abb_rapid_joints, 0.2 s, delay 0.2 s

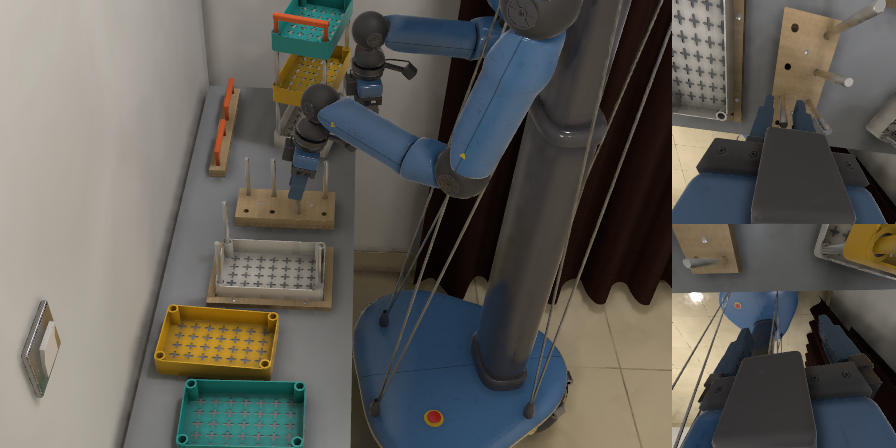R joints -2 -33 134 0 -101 2, 230 -210 161, 0 0 -100, 0 -100 0, 94. L joints -47 5 90 -7 -85 37, 395 -76 100, 21 -3 -98, -17 -99 0, 30. Torso joints 781. Base. Camera 532 1216 1264, -12 -71 -70, -99 14 3
T_ROB_R: MoveAbsJ [-2.1,-33.5,134.1,0.0,-100.6,2.1], vmax, fine, tool0;
T_ROB_R: g_MoveTo 94.0;
T_ROB_L: MoveAbsJ [-46.7,5.4,89.6,-7.3,-85.4,36.7], vmax, fine, tool0;
T_ROB_L: g_MoveTo 29.6;
Set_torso [781.5];
Set_base [0.0,0.0,0.0];

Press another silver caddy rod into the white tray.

T_ROB_L: MoveAbsJ [-46.6,5.2,89.1,-7.2,-84.6,36.7], vmax, fine, tool0;
T_ROB_L: g_MoveTo 0.0;
Set_base [0.1,0.1,0.0];
